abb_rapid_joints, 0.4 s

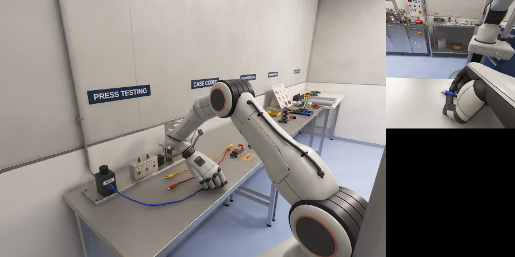R joints -5 49 80 -60 112 162, 579 -101 -2, 5 -50 -86, -100 -9 -1, 2, tips 25 48 155, 26 82 157, 9 61 105, -14 57 94, -31 56 84. Torso joints 498. Base. Camera -102 382 529, 85 -44 -30, -46 -89 -1
MoveAbsJ [-5.1,49.0,79.6,-60.3,112.0,162.0], vmax, fine, tool0;
g_MoveTo 1.7;
Set_thumb [25.0,48.5,154.7];
Set_index [25.6,81.5,156.7];
Set_middle [9.2,61.4,104.8];
Set_ring [-14.0,56.9,93.7];
Set_little [-30.6,56.0,84.0];
Set_torso [497.7];
Set_base [0.0,0.0,0.0];

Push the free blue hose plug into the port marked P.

MoveAbsJ [-5.1,49.2,79.7,-60.2,111.8,162.2], vmax, fine, tool0;
g_MoveTo 0.0;
Set_thumb [28.3,76.7,138.8];
Set_index [31.2,55.7,139.8];
Set_middle [9.2,61.4,99.8];
Set_ring [-14.0,56.9,89.7];
Set_little [-29.6,57.0,80.0];
Set_base [-0.1,0.0,0.0];
